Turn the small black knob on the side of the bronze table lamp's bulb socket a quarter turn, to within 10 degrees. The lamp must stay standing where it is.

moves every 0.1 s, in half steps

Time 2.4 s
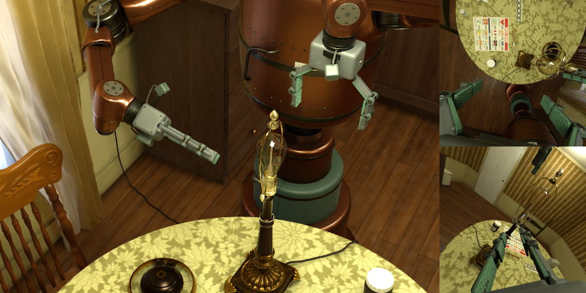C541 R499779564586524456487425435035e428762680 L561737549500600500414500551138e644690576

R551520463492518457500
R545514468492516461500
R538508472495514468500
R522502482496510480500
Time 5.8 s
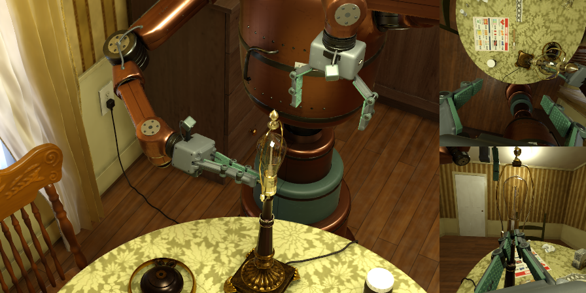C541 R521782549584499446448476418011e442781670 L561737549500600500414500551138e644690576

R500498502595500441500
R500500502597500441500
R500498502591500443500e481456494
R500500502584500448500
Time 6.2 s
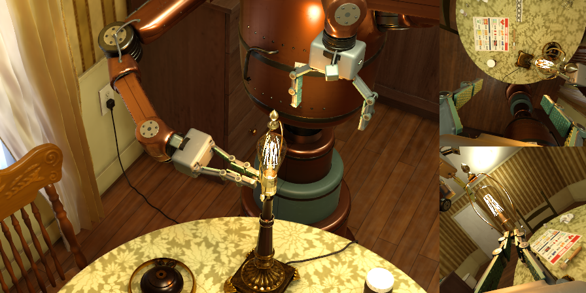C541 R521782549584500446451542423011e438774669 L561737549500600500414500551138e644690576

R500500502568500457500
R500498502555500465500
R500498502540498476500
R500498502527498483500
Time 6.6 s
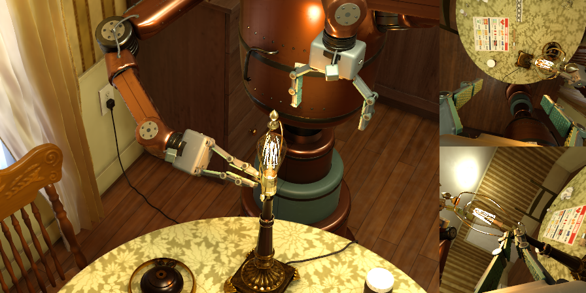C541 R521782549584500446463573442011e437769668 L561737549500600500414500551138e644690576

R500498502515500491500
hold
hold
hold
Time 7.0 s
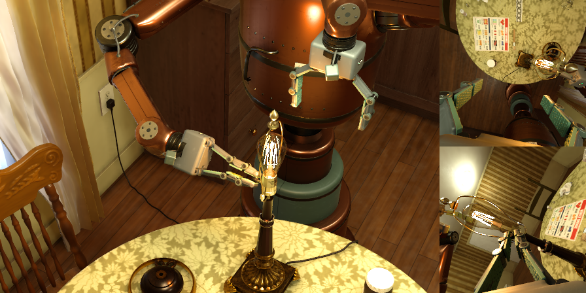C541 R521782549584500446465577446011e436769668 L561737549500600500414500551138e644690576

R500498502500498500510
R500498502500498500509
hold
hold
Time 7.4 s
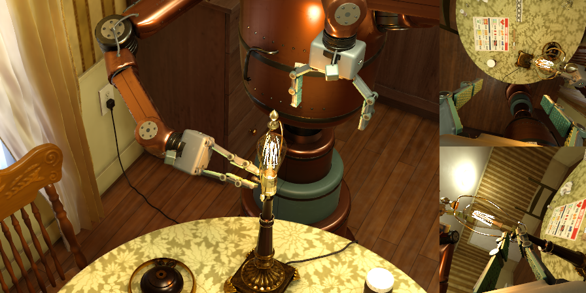C541 R521782550585500447466577446020e436768668 L561737549500600500414500551138e644690576

R494500505500502500514
R483500512
R462500526500500500530e479488528
R439500538e470480543
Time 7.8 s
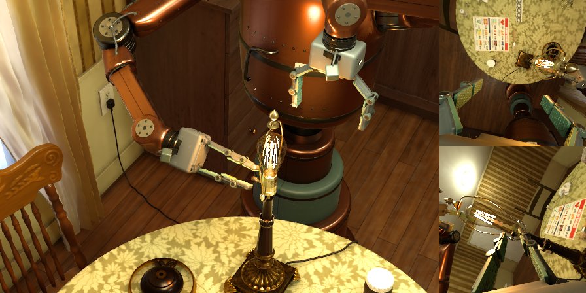C541 R517782552584500446465577446036e435768670 L561737549500600500414500551138e644691576

R424500547500500500528e465478554
R420500552e465480557
R430500547
R447500537
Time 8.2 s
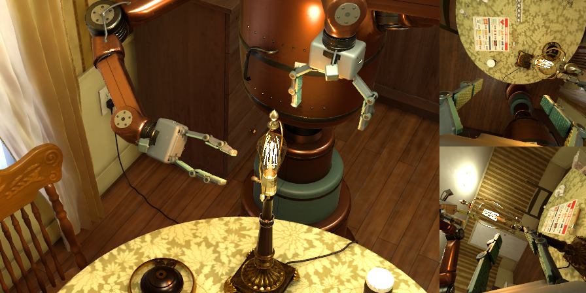C541 R504782560584500446465577446060e429764680 L561737549500600500414500551138e644690576

R468498523
hold
hold
R500500500
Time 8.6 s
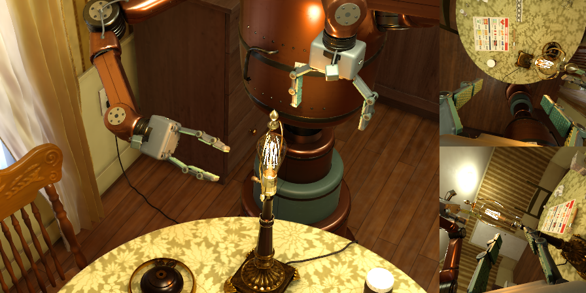C541 R501782562584500446465577446060e427763683 L561737549500600500414500551138e644690576

L500500500
hold
hold
hold
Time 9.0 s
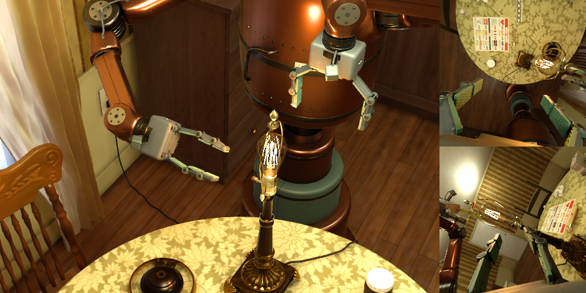C541 R501782562584500446465577446060e427763683 L561737549500600500414500551138e644690576

hold
hold
hold
hold
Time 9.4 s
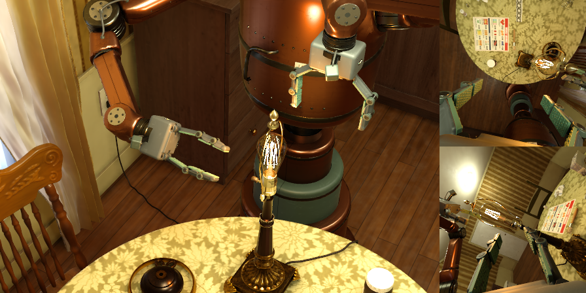C541 R501782562584500446465577446060e427763683 L561737549500600500414500551138e644690576

done
